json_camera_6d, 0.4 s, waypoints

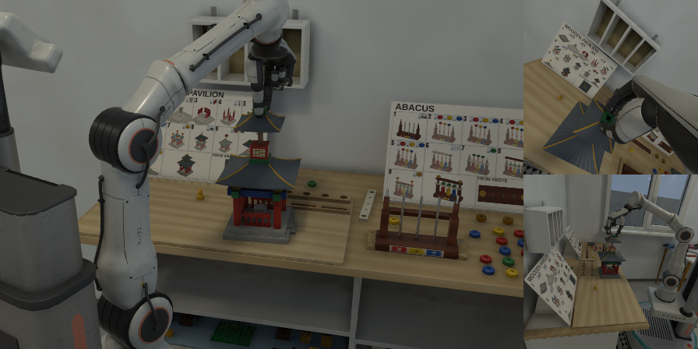R -3 -166 1435, -2 90 43, 13 -42 90, 25, tips 21 45 177, 34 91 179, 9 91 178, -14 60 80, -31 59 72. Base. Camera 751, 1 -92 -39
{"arm": {"position": [-0.003, -0.166, 1.435], "rotation": [-0.991, -0.078, 0.111, 0.134, -0.422, 0.897], "gripper": 0.025, "thumb": [0.021, 0.045, 0.177], "index": [0.034, 0.091, 0.179], "middle": [0.009, 0.091, 0.178], "ring": [-0.014, 0.060, 0.080], "little": [-0.031, 0.059, 0.072]}, "base": [0.000, 0.000, 0.000]}

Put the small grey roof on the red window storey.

{"arm": {"position": [-0.003, -0.160, 1.438], "rotation": [-0.991, -0.077, 0.112, 0.134, -0.422, 0.896], "gripper": 0.010, "thumb": [0.024, 0.064, 0.171], "index": [0.032, 0.079, 0.175], "middle": [0.008, 0.081, 0.174], "ring": [-0.014, 0.060, 0.079], "little": [-0.030, 0.059, 0.072]}, "base": [0.000, 0.000, 0.000]}
